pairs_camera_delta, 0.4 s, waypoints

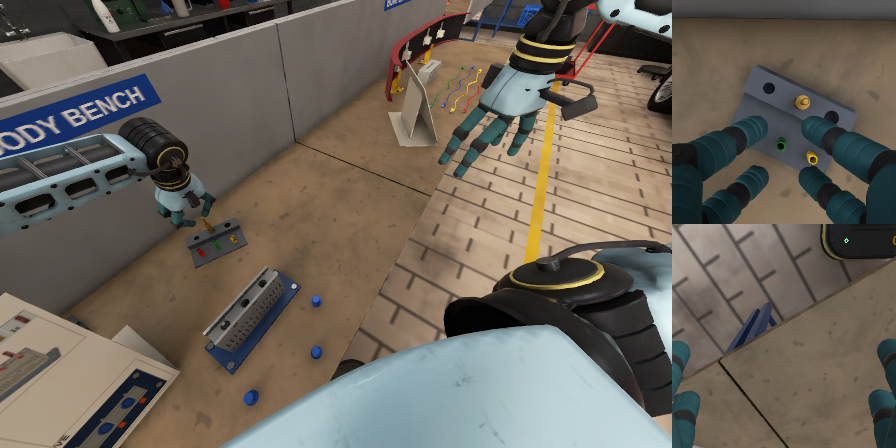R 259 -127 402, 0 61 79, -90 35 -27, 112, tips 19 -66 131, 19 66 131, -19 66 131, -19 -66 131. L -350 -27 546, -28 44 86, 54 -66 52, 20, tips 19 18 131, 19 -18 131, -19 -18 131, -19 18 131. Base. Camera 569, 0 -61 -79

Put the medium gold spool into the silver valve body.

R: position x=+0 y=+1 z=+0 | L: position x=-34 y=-17 z=+56 rotation rx=+0.7 ry=-0.1 rz=+0.7 grip=+1 thumb thumb_x=+0 thumb_y=-1 thumb_z=+0 index index_x=+0 index_y=-1 index_z=+0 middle middle_x=+0 middle_y=+0 middle_z=+0 ring ring_x=+0 ring_y=+1 ring_z=+0 | base forward=+0 left=+0 turn_left=+0.0
